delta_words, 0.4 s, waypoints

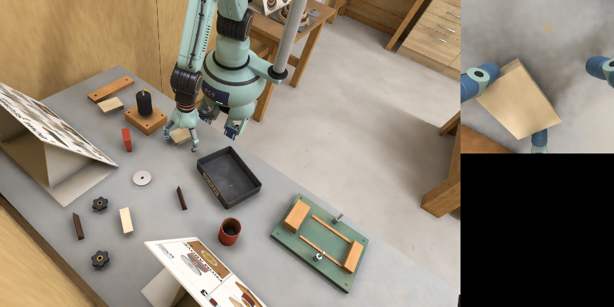R -53 733 638, 0 100 0, -38 -1 -92, 89, tips 0 -48 146, 51 29 147, -43 28 147. Base. Camera 1609, 12 77 62, 99 -16 0

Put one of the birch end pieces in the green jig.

R right 6 up 13 near 2 ccw 3 close 14t500510498i500500500m510483498
